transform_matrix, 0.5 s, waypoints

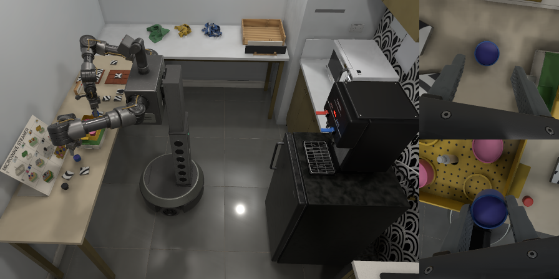R 429 12 180, 12 6 -99, 46 -89 0, 41. L 512 268 100, 30 -3 -95, -12 -99 0, 58. Base. Camera -354 1400 1522, 1 -65 -76, -100 -2 0
right matrix: 0.880 0.460 0.119 0.429 0.455 -0.888 0.061 0.012 0.134 0.000 -0.991 0.180; gripper: 0.041
left matrix: 0.948 -0.118 0.295 0.512 -0.113 -0.993 -0.033 0.268 0.297 -0.003 -0.955 0.100; gripper: 0.058
base: 0.000 0.000 0.000

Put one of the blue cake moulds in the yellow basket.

right matrix: 0.878 0.463 0.122 0.431 0.459 -0.886 0.064 0.037 0.138 0.000 -0.990 0.159; gripper: 0.037
left matrix: 0.948 -0.118 0.295 0.512 -0.113 -0.993 -0.033 0.268 0.297 -0.002 -0.955 0.100
base: 0.000 0.000 0.001
